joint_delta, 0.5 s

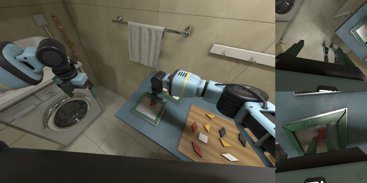R joints 99 17 -97 72 81 -76 85, 557 -86 818, 0 0 -100, -47 -88 0, 29. L joints 108 60 -79 118 92 -98 57, 432 286 1011, 0 0 -100, 0 -100 0, 110. Torso joints 445. Base. Camera 170 5 1355, 66 4 -75, 7 -100 0

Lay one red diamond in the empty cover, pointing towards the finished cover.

R486494497485491511495494 B500500500
